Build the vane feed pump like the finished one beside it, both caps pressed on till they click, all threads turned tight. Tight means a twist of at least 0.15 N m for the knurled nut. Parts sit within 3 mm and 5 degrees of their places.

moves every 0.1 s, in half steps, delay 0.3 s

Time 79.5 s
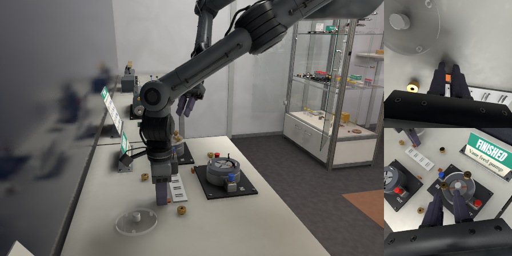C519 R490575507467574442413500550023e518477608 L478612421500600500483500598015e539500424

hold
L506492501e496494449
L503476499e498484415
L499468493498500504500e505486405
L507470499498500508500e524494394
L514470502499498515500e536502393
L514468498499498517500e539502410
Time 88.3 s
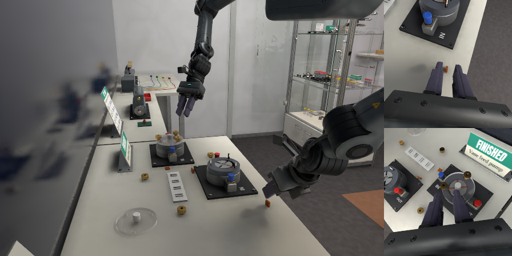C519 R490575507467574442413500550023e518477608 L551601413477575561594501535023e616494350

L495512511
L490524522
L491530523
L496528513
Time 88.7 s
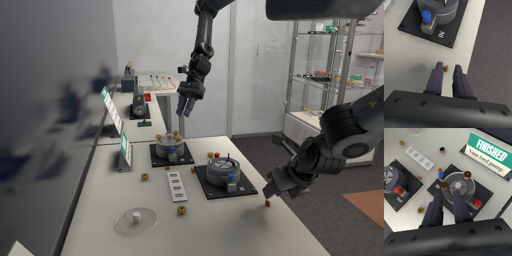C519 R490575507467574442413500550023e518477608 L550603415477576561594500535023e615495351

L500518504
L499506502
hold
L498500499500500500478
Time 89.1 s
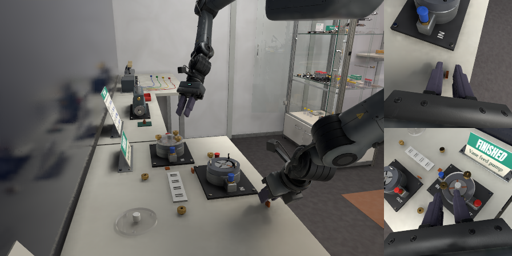C519 R490575507467574442413500550023e518477608 L549608417477576561594500535023e612499353

hold
hold
hold
hold
hold
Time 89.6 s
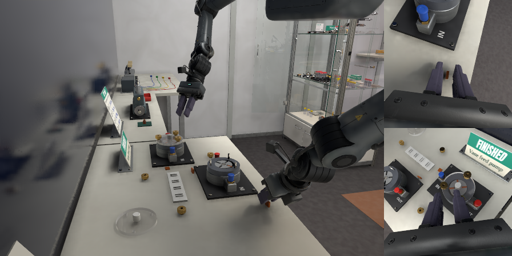C519 R490575507467574442413500550023e518477608 L549608417477576561594500535012e612500353

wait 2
L500486500
L498468504500498500500
L488444512500490500500
L476426526501478498500
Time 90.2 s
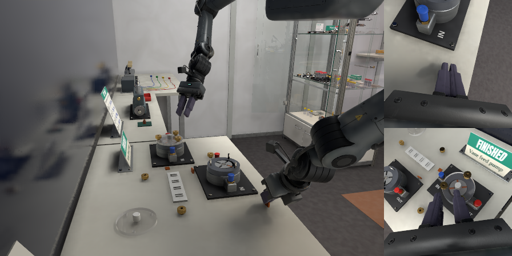C519 R490575507467574442413500550023e518477608 L549606417477576561594500535004e612499353

L461422545501470498500
L448430562502468501500
L437442572501468503500
L433456579500468500500
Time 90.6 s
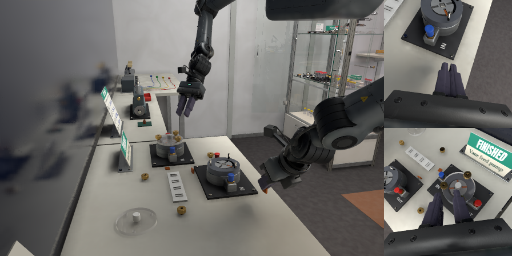C519 R490575507467574442413500550023e518477608 L545594421471576558589499545004e616495350

L432476583500466500500
L432498583500466500500e447564546
L438522574500468500500e449566555
L447538561499472502500
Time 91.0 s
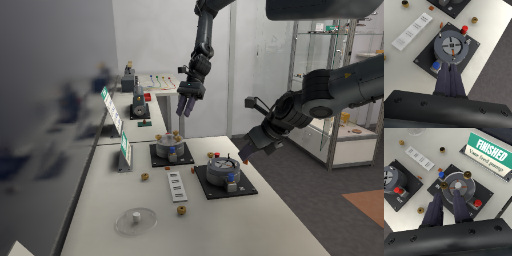C519 R490575507467574442413500550023e518477608 L531582438457576549575500566004e610503355

L467540542499482502500
L483532521500490500500
L493518505
hold
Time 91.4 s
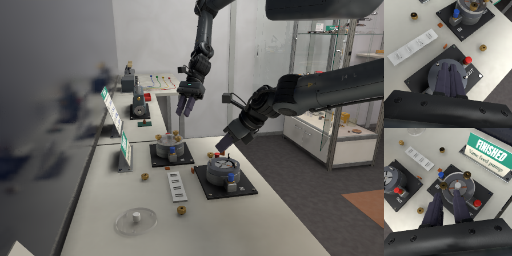C519 R490575507467574442413500550023e518477608 L518588453447575539559500581004e601516367

hold
L504502500
L507506499497500501500
L505512498
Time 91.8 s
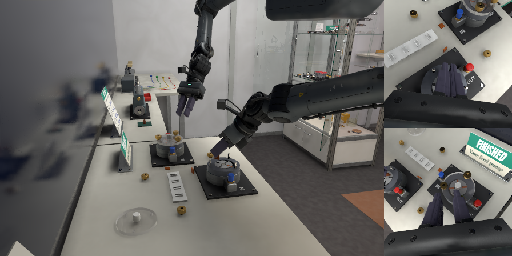C519 R490575507467574442413500550023e518477608 L517591455446576537556500583004e600517369

L502518501
L500520500
L500518500
hold
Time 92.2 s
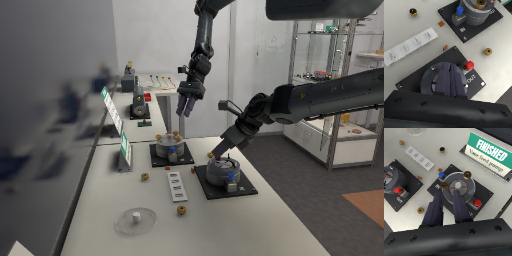C519 R490575507467574442413500550023e518477608 L518593454446576536556501583004e601518370

hold
hold
L500500500500502500510
L500500500500502500509
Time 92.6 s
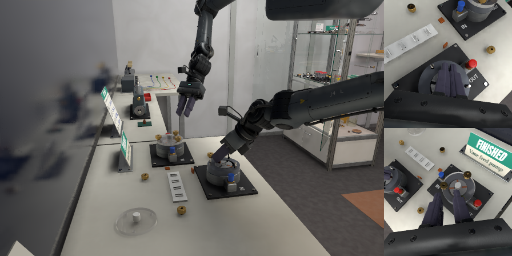C519 R490575507467574442413500550023e518476608 L518596455446576536556501583004e601519370

L501500498500500500500
hold
hold
hold
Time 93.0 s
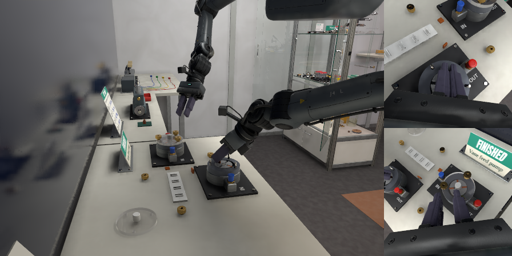C519 R490575507467574442413500550023e518477608 L518596455446576537557501582013e601519370

hold
hold
R503492490501496498500 L501486498
R505490476501488498500 L505468489500498500500
R507510448502472501500 L517458455500490500500
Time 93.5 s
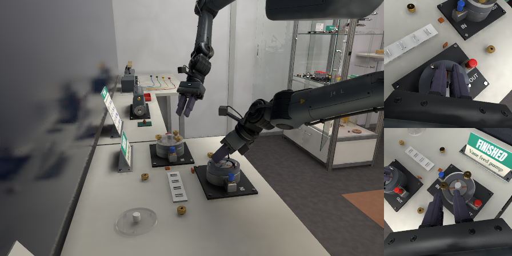C519 R490575507467574442413500549023e518477608 L518595455446576537557501582013e601519370

R516536425503456499500 L533458421502484501500
R520554412504446497500 L545460397502480501500
R517562413504442500500 L545464391502478501500
R516566415504442500500 L547468392502478501500
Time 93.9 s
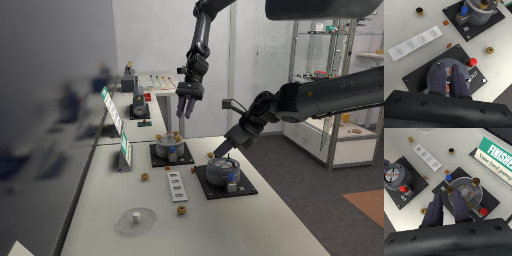C519 R492578497480575437405500531023e516484604 L522588445443575533551500586013e608512363

R520568416504444500500 L548472390499478502500
R518562420504446500500 L548476386499476502500
R516552430504450500500 L549478388502478501500
R510534447504466500500 L546482394502478501500
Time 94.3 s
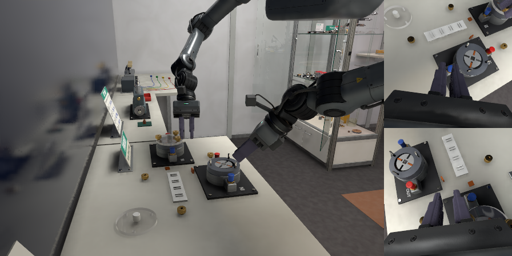C519 R496593478508577437401500487023e508503585 L532580421438575523536500593013e625497353

R506518465502482501500 L543486401499480502500
R503508488 L533494427500486500500
R501502498 L520498454500492500500
R499500502502500501500 L508500479
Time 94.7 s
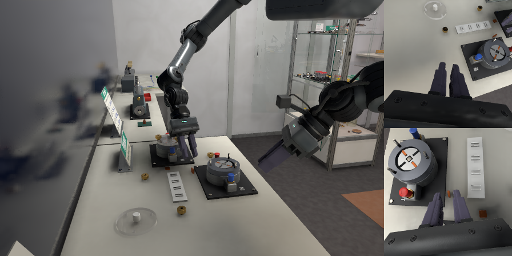C519 R498601465524578443408500461023e502510567 L543576397434574513520500598013e637479348

hold
hold
hold
hold
